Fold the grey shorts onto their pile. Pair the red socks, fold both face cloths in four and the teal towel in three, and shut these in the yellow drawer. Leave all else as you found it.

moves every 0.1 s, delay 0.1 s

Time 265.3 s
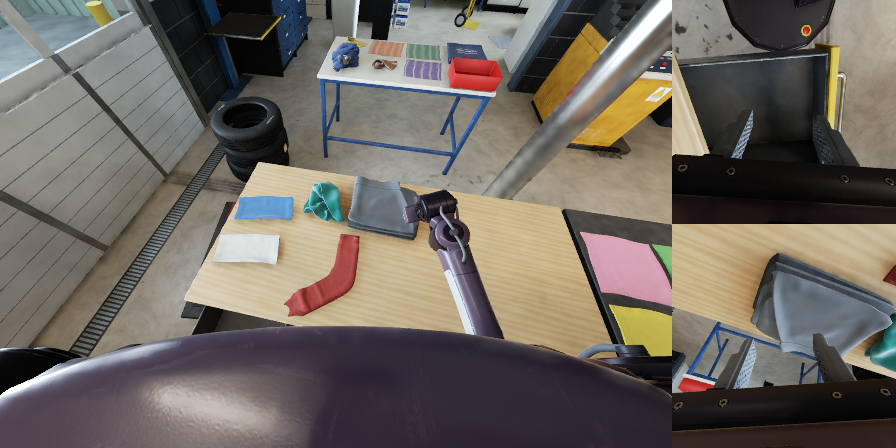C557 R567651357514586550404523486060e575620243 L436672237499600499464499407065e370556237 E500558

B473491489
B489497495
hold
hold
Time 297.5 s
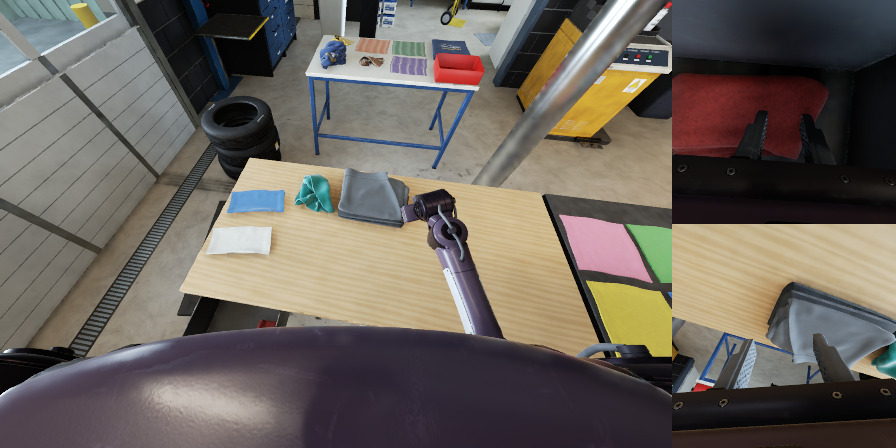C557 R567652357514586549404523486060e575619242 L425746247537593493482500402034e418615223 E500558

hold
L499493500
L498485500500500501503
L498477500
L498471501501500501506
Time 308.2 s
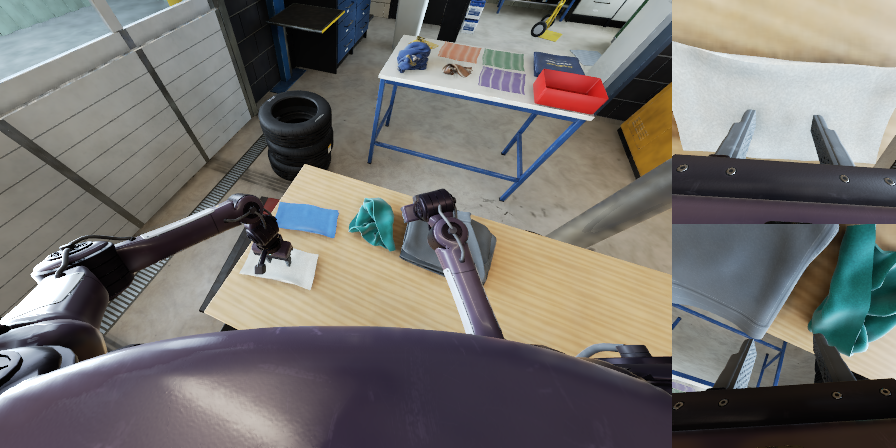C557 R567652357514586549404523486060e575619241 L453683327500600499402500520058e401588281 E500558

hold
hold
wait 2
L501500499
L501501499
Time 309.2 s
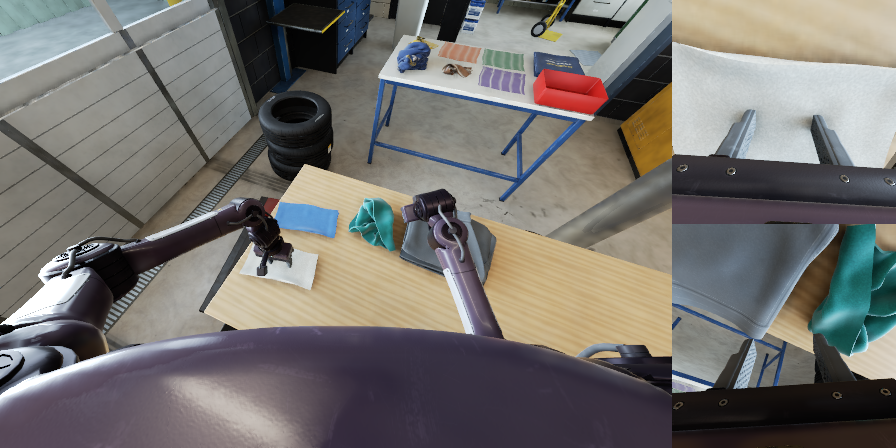C557 R567652357514586549404523486060e575619241 L454686327500600500402500520058e402589281 E500558

L500502499500499500494
L500502499
L500502499
hold
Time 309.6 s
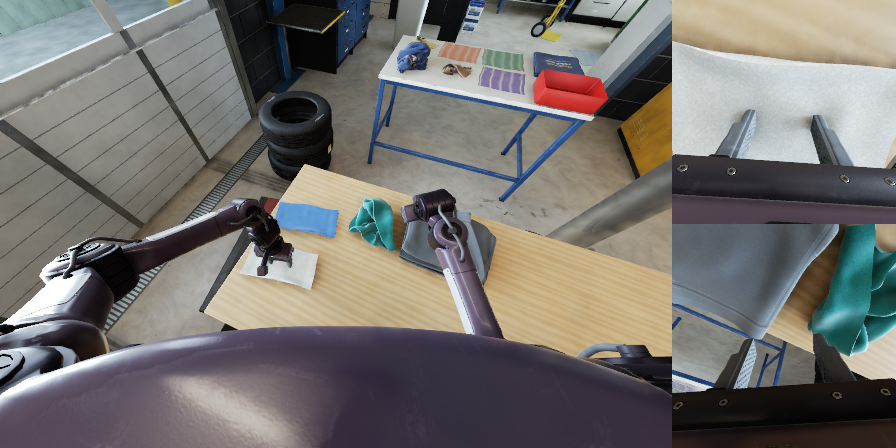C557 R567652357514586549404523486060e575619242 L454686327500600500402500519052e402589282 E500558

hold
L500503499
L500503499500500500495
hold
L499502499500500500497
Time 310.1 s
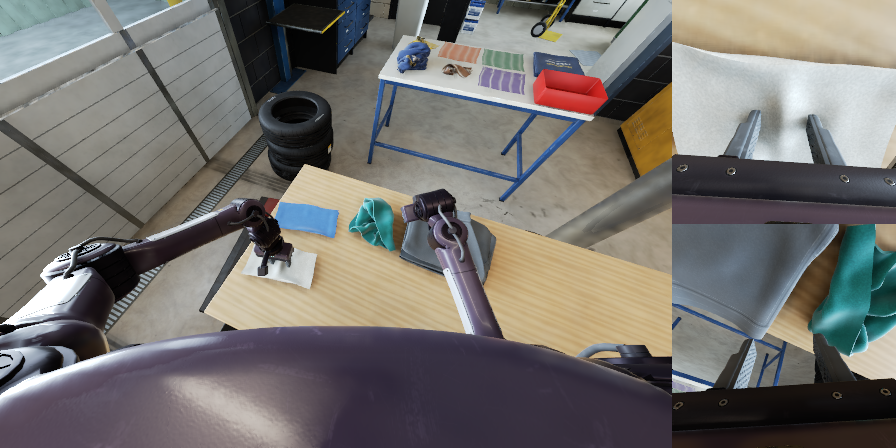C557 R567652357514586549404523486060e575619242 L454686327500600500402500519048e402589282 E500558

hold
L499503498500500500496
hold
L499502498
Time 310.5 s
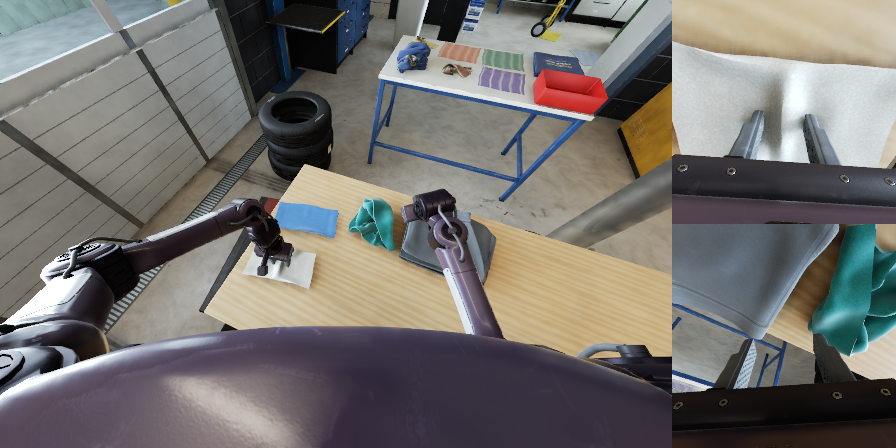C557 R567652357514586549404523486060e575619242 L454686327500600500402500519041e402589282 E500558

hold
L499502498500500500494
hold
hold
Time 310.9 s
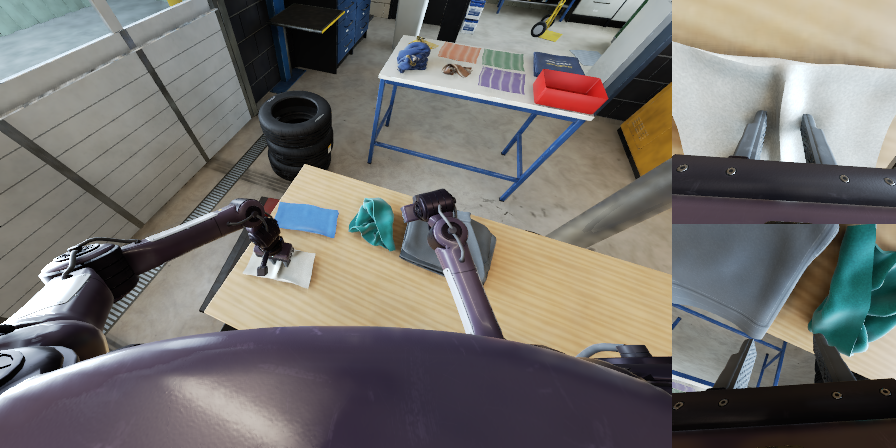C557 R567652357514586549404523486060e575619242 L454686327500600500402500519036e402589281 E500558

hold
L499503498500500501494
hold
L500502498
hold
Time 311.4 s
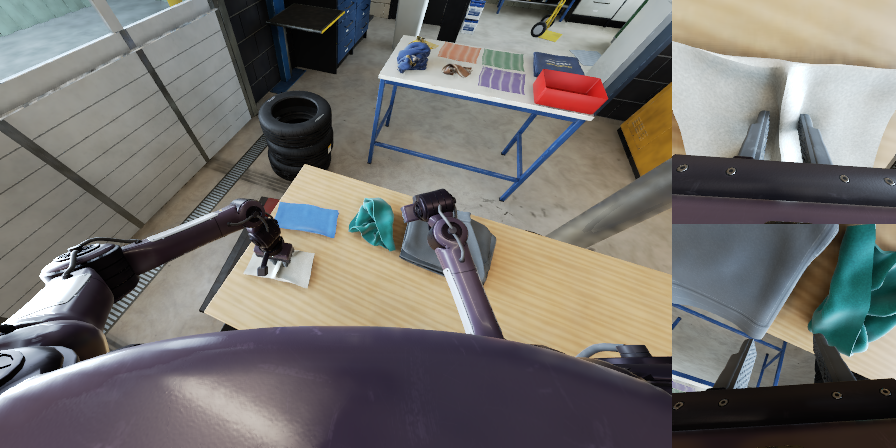C557 R567652357514586549404523486060e575619242 L454686327500600500402500519030e402589281 E500558

L500502498500500500494
hold
L499503498
hold
L499502498499500500494
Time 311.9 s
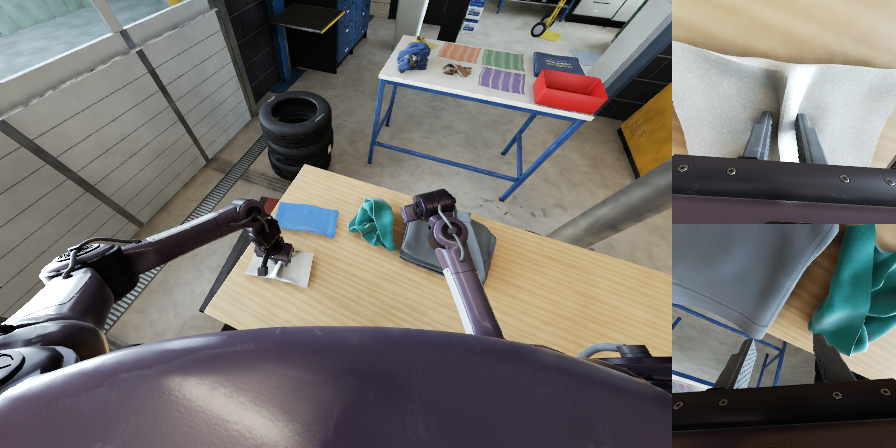C557 R567652357514586549404523486060e575619242 L454686327500600501402500519025e402589281 E500558

hold
L499503499
hold
L499503499500500500493
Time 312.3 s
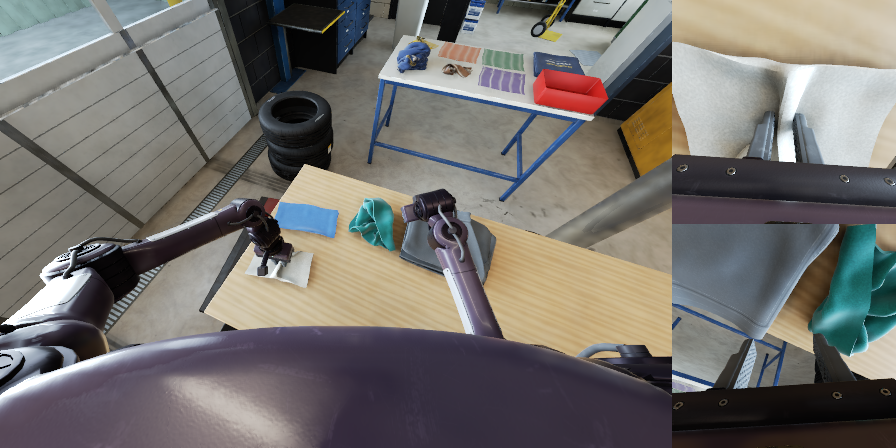C557 R567652357514586549404523486060e575619242 L454686327500600500402500520020e402589282 E500558

hold
hold
hold
L499502498500499500493
L499502498500499500493
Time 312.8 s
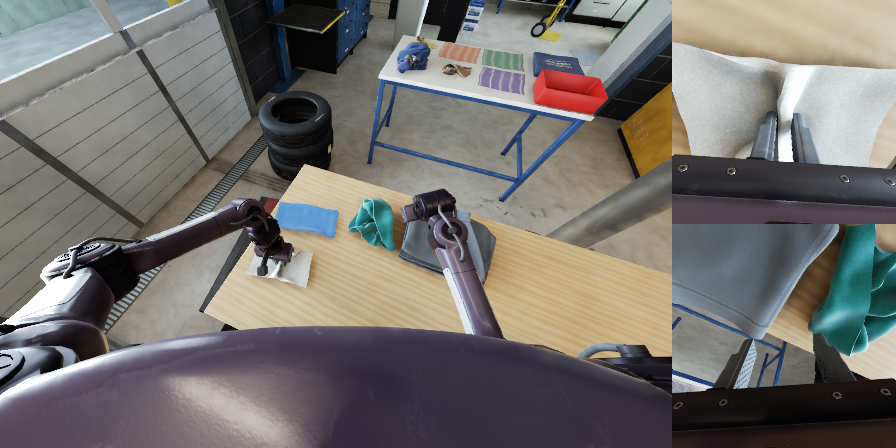C557 R567652357514586549404523486060e575619242 L454686327500600500402500520012e402589282 E500558

L500503498500500500494
L500503498500500501494
L500503498500500501494
hold
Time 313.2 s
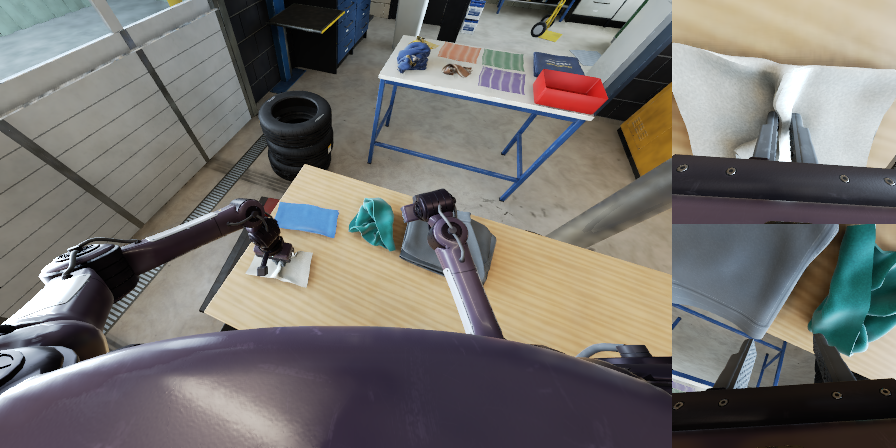C557 R567652357514586549404523486060e575619242 L454686327500600500402500519011e402589282 E500558

L499502498
hold
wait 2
L500495499500500500500
L499490498
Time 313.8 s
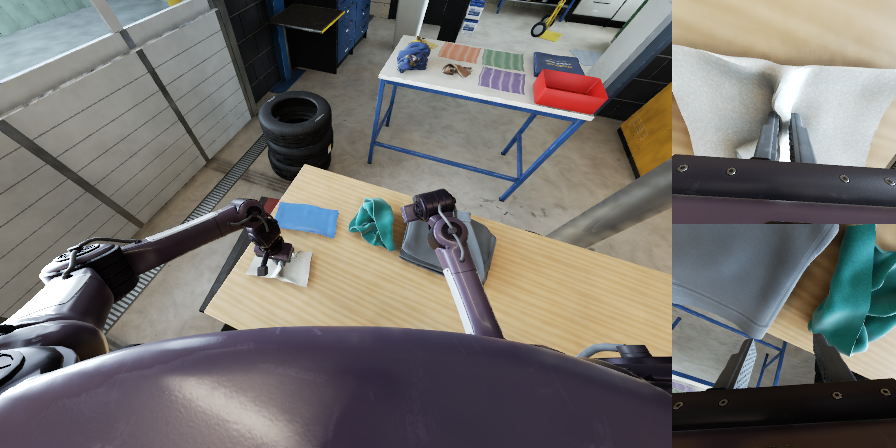C557 R567652357514586549404523486060e575619242 L454685327500600500402500519010e401589281 E500558

L499483498500501500500
L499476498
L499472498
L500472498499501500500e496487507
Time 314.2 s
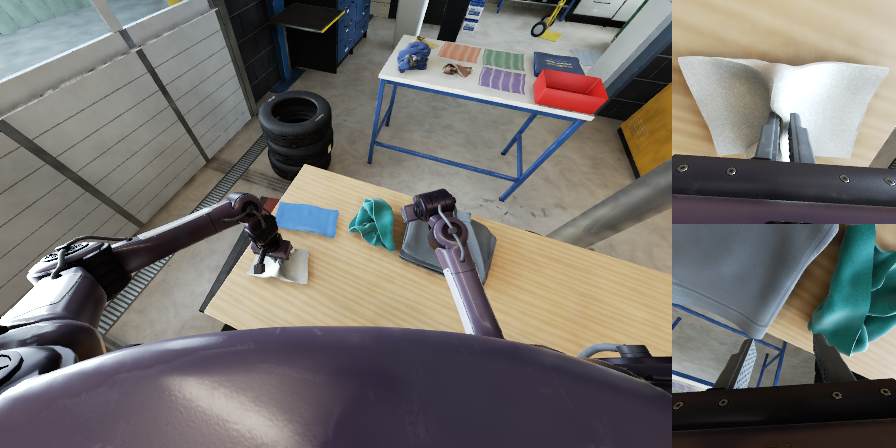C557 R567652357514586549404523486060e575619241 L453677326500600500402500520009e399586281 E500558

L500472499e495482510
L500473499e495480510
L500473499500501500500e495480509
L499473498e496481508
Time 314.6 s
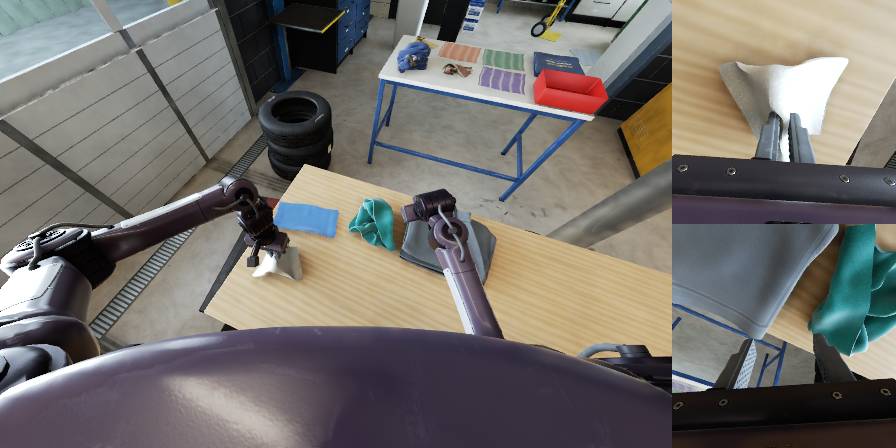C557 R567651357514586549404523486060e575619241 L453663326500600500402500522009e396577284 E500558

L499478498e498485506
L499485498e499488505
L500492499500501500500e501495504
L501497499
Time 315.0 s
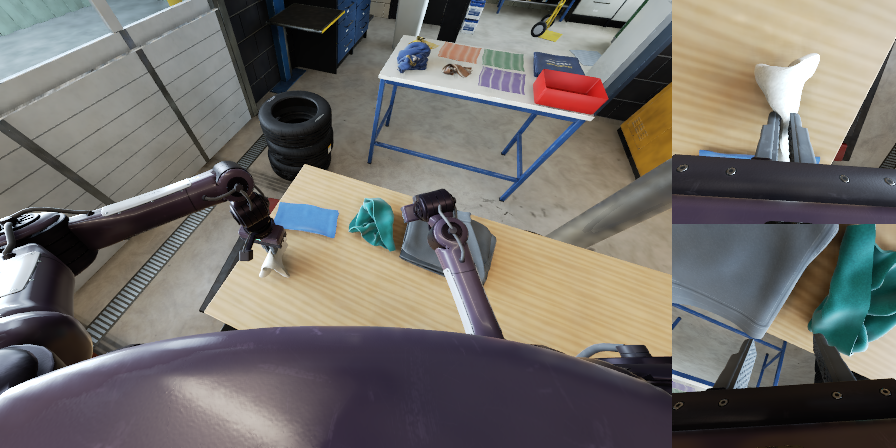C557 R567652357514586549404523486060e575620241 L453657326500600500402500522009e394572286 E500558

hold
hold
hold
hold
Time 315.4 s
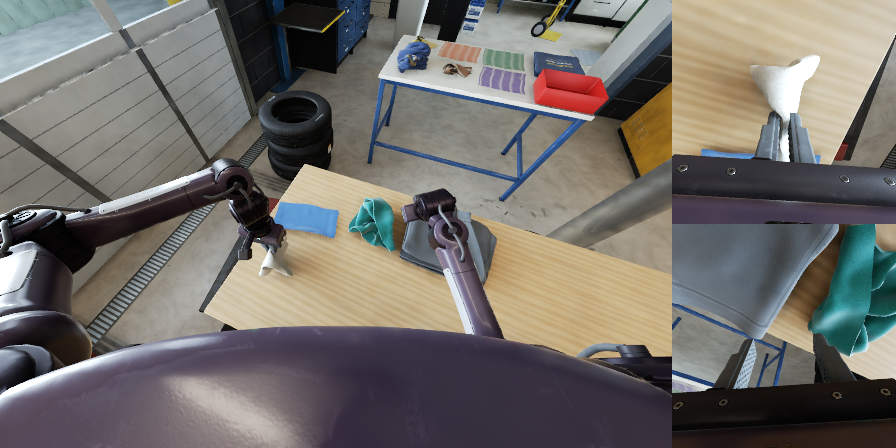C557 R567651357514586549404523486060e575619241 L453656326500600500403500523009e394572286 E500558

hold
hold
R502499498 L508499503500503501500e507496509
R504499496500501501500 L516499508501507501500e515492518
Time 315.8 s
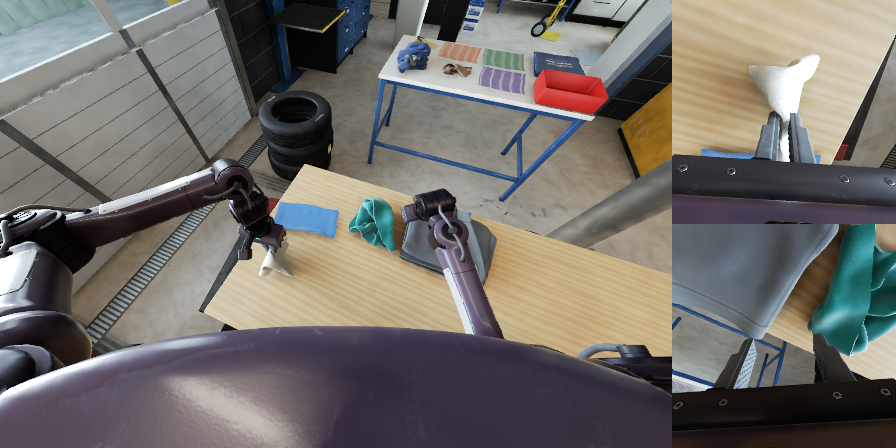C557 R567651357514586549404523486060e576619241 L454656327500600500403500525009e396571287 E500558

R506499495500501502500 L523498513502511502500e520489523
R508499494500501503500 L528498514503513502500e525486526
R507499494501501503500 L530497514503514502500e527483526
R507498494501502503500 L528498512503515502500e528482524
